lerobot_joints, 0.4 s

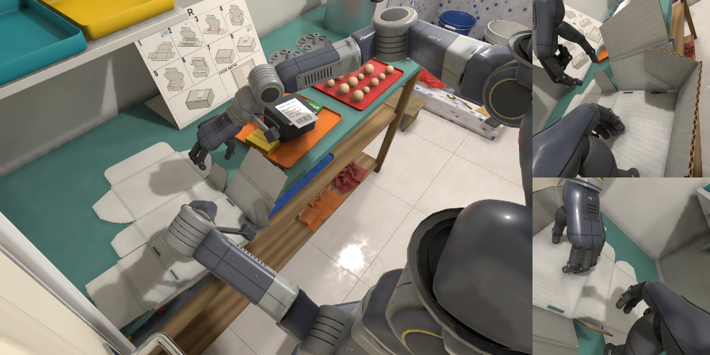R joints 23 80 -101 71 82 -35 -14, 599 -6 912, 21 -4 -98, 46 89 6, 52, tips 15 13 125, 24 80 125, 6 81 125, -10 40 67, -21 39 60. L joints 1 18 3 89 28 -82 -59, 507 140 838, 9 5 -99, -57 82 -2, 57, tips 15 -10 124, 21 -83 125, 4 -83 125, -12 -84 122, -27 -85 109. Torso joints 606. Base. Camera 162 411 1544, 36 -54 -76, -82 -58 2
{"right_j1.pos": 22.6, "right_j2.pos": 80.1, "right_j3.pos": -101.0, "right_j4.pos": 71.4, "right_j5.pos": 81.5, "right_j6.pos": -34.8, "right_j7.pos": -14.4, "right_grip.pos": 54, "right_thumb_x.pos": 15.1, "right_thumb_y.pos": 13.2, "right_thumb_z.pos": 124.6, "right_index_x.pos": 23.7, "right_index_y.pos": 80.3, "right_index_z.pos": 125.4, "right_middle_x.pos": 6.2, "right_middle_y.pos": 80.6, "right_middle_z.pos": 125.0, "right_ring_x.pos": -9.8, "right_ring_y.pos": 40.1, "right_ring_z.pos": 66.5, "right_little_x.pos": -20.9, "right_little_y.pos": 39.0, "right_little_z.pos": 60.0, "left_j1.pos": 1.1, "left_j2.pos": 18.3, "left_j3.pos": 3.2, "left_j4.pos": 89.1, "left_j5.pos": 28.4, "left_j6.pos": -82.4, "left_j7.pos": -58.8, "left_grip.pos": 60, "left_thumb_x.pos": 14.8, "left_thumb_y.pos": -10.4, "left_thumb_z.pos": 124.0, "left_index_x.pos": 20.7, "left_index_y.pos": -82.7, "left_index_z.pos": 125.4, "left_middle_x.pos": 3.9, "left_middle_y.pos": -82.9, "left_middle_z.pos": 125.3, "left_ring_x.pos": -12.2, "left_ring_y.pos": -83.9, "left_ring_z.pos": 121.6, "left_little_x.pos": -27.2, "left_little_y.pos": -85.1, "left_little_z.pos": 109.2, "t1.pos": 605.6, "forward.pos": 0.0, "left.pos": 0.0, "turn_left.pos": 0.0}

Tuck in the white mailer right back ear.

{"right_j1.pos": 21.9, "right_j2.pos": 78.5, "right_j3.pos": -101.1, "right_j4.pos": 69.4, "right_j5.pos": 81.7, "right_j6.pos": -34.0, "right_j7.pos": -16.2, "right_grip.pos": 43, "right_thumb_x.pos": 15.2, "right_thumb_y.pos": 18.6, "right_thumb_z.pos": 124.6, "right_index_x.pos": 23.7, "right_index_y.pos": 75.1, "right_index_z.pos": 125.4, "right_middle_x.pos": 6.3, "right_middle_y.pos": 75.5, "right_middle_z.pos": 125.0, "right_ring_x.pos": -9.8, "right_ring_y.pos": 40.1, "right_ring_z.pos": 64.5, "right_little_x.pos": -20.9, "right_little_y.pos": 39.0, "right_little_z.pos": 59.0, "left_j1.pos": 1.4, "left_j2.pos": 17.5, "left_j3.pos": 3.5, "left_j4.pos": 87.5, "left_j5.pos": 29.1, "left_j6.pos": -81.0, "left_j7.pos": -60.3, "left_grip.pos": 59, "left_thumb_x.pos": 15.0, "left_thumb_y.pos": -11.0, "left_thumb_z.pos": 124.4, "left_index_x.pos": 21.0, "left_index_y.pos": -83.0, "left_index_z.pos": 125.6, "left_middle_x.pos": 3.9, "left_middle_y.pos": -82.4, "left_middle_z.pos": 125.4, "left_ring_x.pos": -12.3, "left_ring_y.pos": -83.7, "left_ring_z.pos": 121.5, "left_little_x.pos": -27.2, "left_little_y.pos": -85.2, "left_little_z.pos": 109.2, "t1.pos": 604.7, "forward.pos": 0.0, "left.pos": 0.0, "turn_left.pos": 0.0}
